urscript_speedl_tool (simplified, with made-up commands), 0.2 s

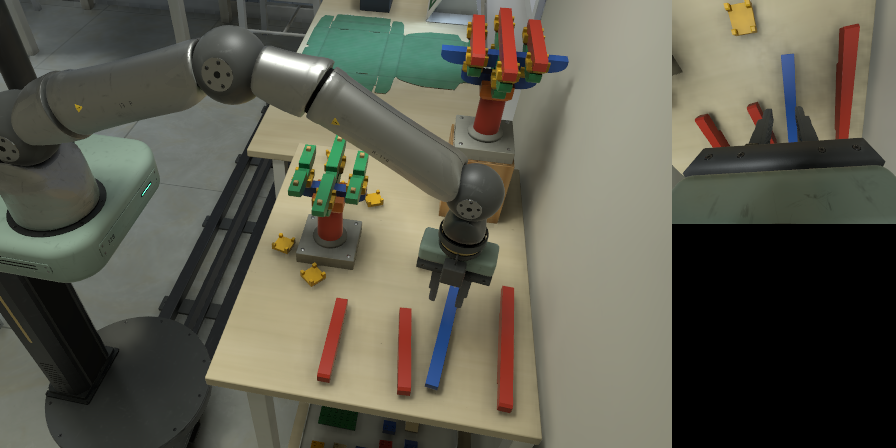R 186 695 542, -1 100 1, 95 1 -33, 31. Base. Camera 1524, 1 70 71, 100 -1 0

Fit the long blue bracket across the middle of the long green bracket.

speedl(in_tool([-0.025, 0.047, 0.096, -0.02, -0.03, 0.01]), a=5)
rq_move(182)
set_base([0.000, 0.000, 0.00])
